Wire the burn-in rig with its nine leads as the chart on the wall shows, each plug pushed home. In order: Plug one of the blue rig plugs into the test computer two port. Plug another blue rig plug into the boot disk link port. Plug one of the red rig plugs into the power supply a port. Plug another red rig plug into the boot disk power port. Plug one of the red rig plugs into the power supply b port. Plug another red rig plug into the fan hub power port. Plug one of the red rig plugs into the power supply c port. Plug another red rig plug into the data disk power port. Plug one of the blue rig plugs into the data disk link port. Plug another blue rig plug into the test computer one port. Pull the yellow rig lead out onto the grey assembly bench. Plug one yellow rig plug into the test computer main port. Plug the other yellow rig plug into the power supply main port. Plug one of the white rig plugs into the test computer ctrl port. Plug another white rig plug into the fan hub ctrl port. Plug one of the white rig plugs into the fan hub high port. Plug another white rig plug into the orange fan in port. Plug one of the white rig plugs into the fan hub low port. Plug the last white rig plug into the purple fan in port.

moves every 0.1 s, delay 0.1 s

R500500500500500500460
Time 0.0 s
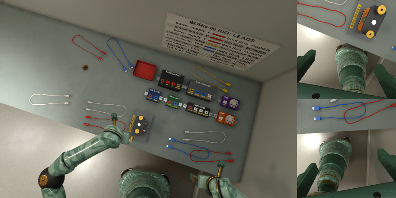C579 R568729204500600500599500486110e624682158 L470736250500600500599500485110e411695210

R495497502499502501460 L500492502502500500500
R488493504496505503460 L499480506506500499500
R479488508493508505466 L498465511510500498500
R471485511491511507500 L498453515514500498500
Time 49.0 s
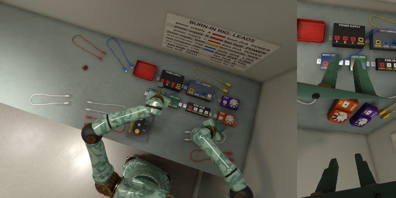C579 R609760261577558528466500594032e602718180 L528747307528582550587500451026e447711257

B485536424
B486535429
B488531436
B490526446
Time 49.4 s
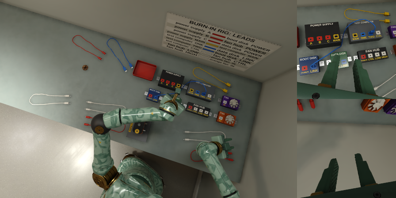C579 R616760238581558513484500599032e595718163 L545747298537582544576500435026e454711264

B492519459
B494513474
B497505489
hold
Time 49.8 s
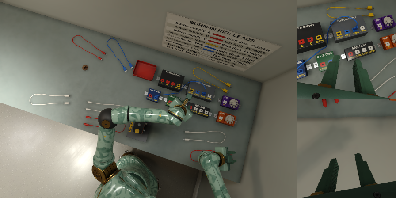C579 R618760224582558503497500600032e588718151 L556747292542582539568500426026e461711269

hold
hold
hold
hold
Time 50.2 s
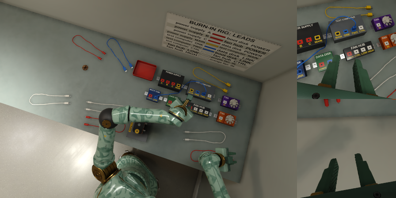C579 R618760223582558502497500600032e588718151 L556747292542582539567500426026e461711269

hold
hold
R500503500
R501520502500500499500e500505506
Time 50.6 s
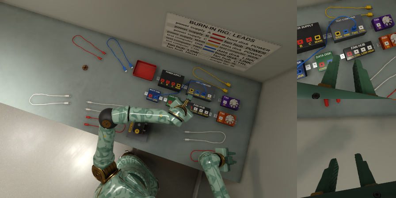C579 R618761223582558502497500600032e588718151 L556747292542582539567500426026e461711269

R502547504e500511513
R502570504e500519521
R500576500e501522520
R498563496e500519517
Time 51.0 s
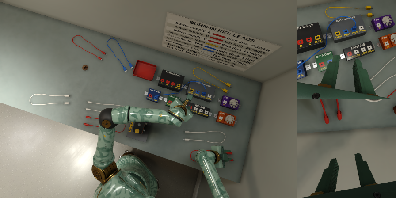C579 R619782225582557502497500600032e588722156 L556747292542582539567500426026e461711269

R498537495500500501500e500510508
R498513497
hold
hold
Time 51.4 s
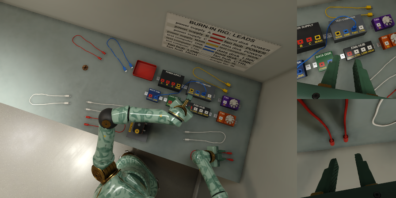C579 R618795223582557502497500600032e588728161 L556747292542582539567500426026e461711269

hold
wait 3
R500498499
hold
hold
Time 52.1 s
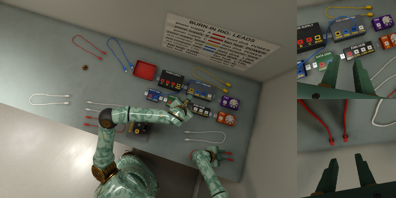C579 R618795223582557502497500600032e588727160 L556747292542582539567500426026e461711269

hold
R511506501500503500500
R523513501500505500500
R531523501500508500500
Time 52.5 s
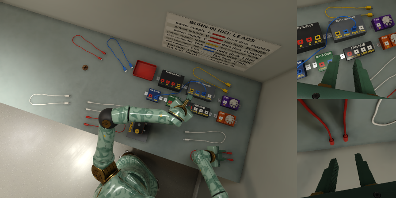C579 R620796224582557501499500600032e588728161 L556747292542582539567500426026e461711269

R531527500500509500500
R523527500500506499500
R513523500
R505517500
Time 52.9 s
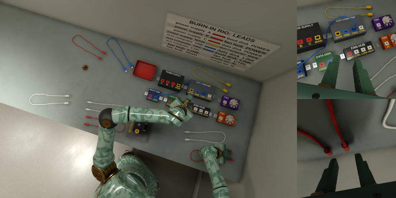C579 R632806224581558492510500600032e590739165 L556747292542582539567500426026e461711269

R501512500
R500506500
hold
hold
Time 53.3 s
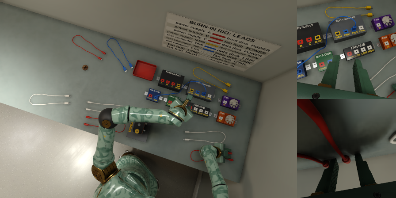C579 R633811224582557492510500600032e590743166 L556747292542582539567500426026e461711269

R500501500500500501500
hold
hold
R500500500
R500499500500500500468
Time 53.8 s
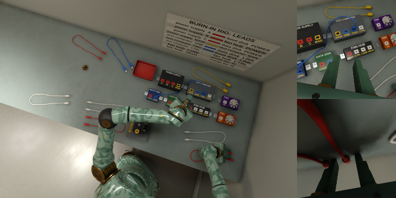C579 R633811224582557492510500600031e590743166 L556747291542582539567500426026e461711269

hold
hold
hold
hold
hold
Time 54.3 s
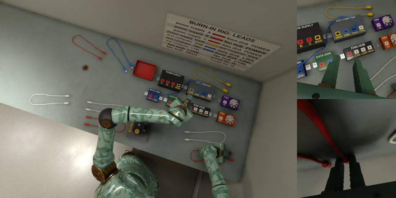C579 R634811224582557492510500600011e590743166 L556747292542582539567500426026e461711269

R499486500
R497472500
R494457503501498499500
R490449505501496498500
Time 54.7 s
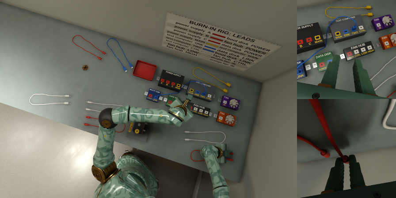C579 R633804225582557493509500600011e590740165 L556747292542582539567500426026e461711269

R488444508501492497500
R486444510502489495500
R486446512504486493500
R485449513504484491500 L500500498500501500540
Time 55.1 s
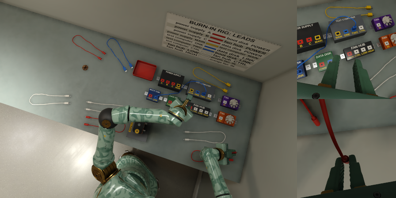C579 R628781228585552505496497600011e587726160 L556747292542582539567500426026e461711269

R484451513504483491500 L505506491500504501540
R484451513504482491500 L511513483500508502540
R485452512504483492500e495479479 L519521473499513502524
R486455511504485493500 L524526467499517503500
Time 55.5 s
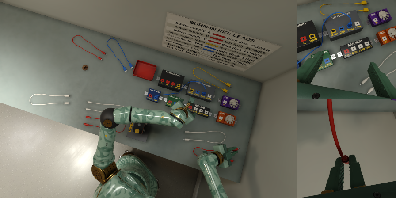C579 R621761234587540529471493596011e586715151 L559751287544583535561501421090e463712269

R487459511503486493500 L525530464499519504500
R488462510503487494500 L525530463499519504500
R490465508503488494500 L525530463498518503500
R491467507503489495500 L525529463498518503500
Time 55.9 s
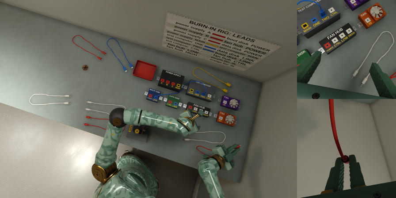C579 R616745238583531547453493588011e584709144 L570763272546586522538503408090e472718270

R492469507502490495500 L525529463498519503500e528515496
R492469507502490495500 L524530463499519503500
R493469506503490495500e500495488 L524530463499519503500
R493468506503490495500 L524529463499519504500
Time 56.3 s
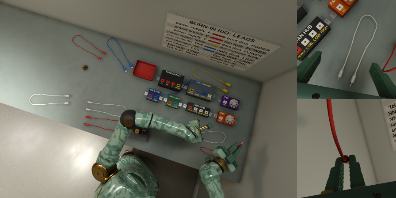C579 R613732241577524560440494580011e585708138 L580776257546588508512503401090e483724269

R493468505502490495500 L524529463498518504500
R494469505502490495500 L523529465498517503500
R495469505503491495500 L519524470499515502500
R496468504503491496500 L514518478499512501500
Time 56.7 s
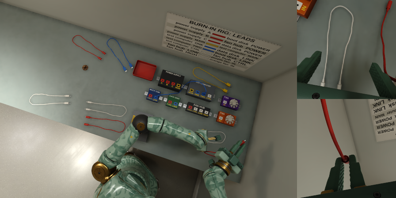C579 R610719243569516571429496570011e585706133 L590788243541591495487500401090e497734265

R496468503502492496500 L507509488
R497468503502493496500e498497494 L502503495500502500500
R498468503501495497500
R499469502501496498500
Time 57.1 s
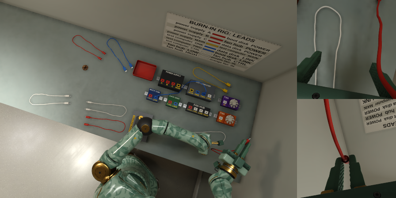C579 R609706245562511578422499562011e586706130 L593792238540591491478500402090e502739262

R501473501501497498500
R502479500501498499500
R501482500501498499500
R501483499 L499499500
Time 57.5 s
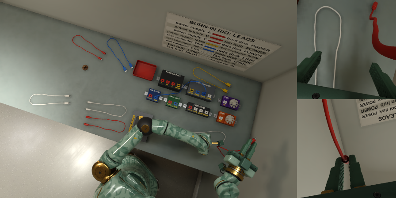C579 R610696246559509580419500559011e585705130 L593792238540591491479500402090e502739262

R502484499
R502485499
R502486499
R502486499
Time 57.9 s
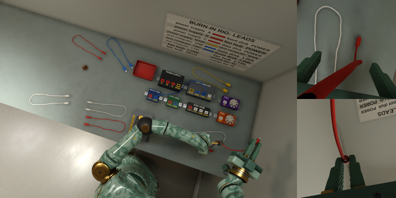C579 R611690246558509581419500558011e584704131 L593792238540591491479500402090e502739262

R503486499
R503486499
R502488499
R501491499e502502503
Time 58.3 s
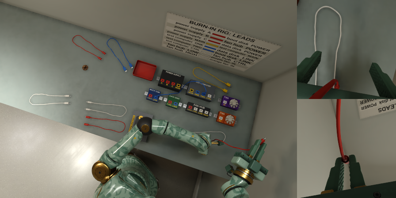C579 R612684245558509581419500558011e582703132 L593792238540591491479500402090e502739262

R501494499
hold
hold
hold
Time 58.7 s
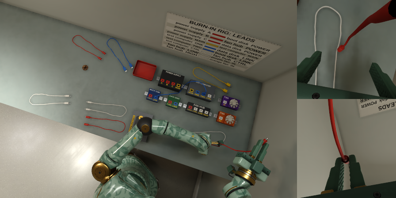C579 R613683245558509581419500558011e583704132 L593792238540591491479500402090e502739262

hold
hold
hold
hold
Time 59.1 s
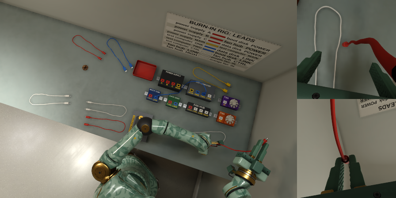C579 R613683245558509581419500558011e583704132 L593792238540591491479500402090e502739262

hold
hold
hold
hold
